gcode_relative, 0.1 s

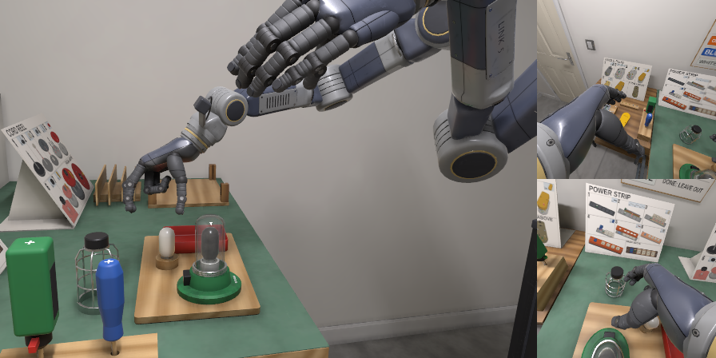R 631 -238 179, 12 41 -91, 96 -27 0, 75, tips 14 2 125, 24 91 126, 6 91 125, -10 40 66, -21 39 59. L 500 104 424, 42 -47 -78, -80 -59 -7, 96, tips 15 12 123, 21 -106 124, 4 -106 125, -13 -107 122, -28 -104 102. Base. Camera 623 548 423, -25 -94 -23, -97 24 5

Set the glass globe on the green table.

T1 G91 G1 X-23.5 Y-4.5 Z-0.3 A4.0 B-1.3 C-3.0 S74.6
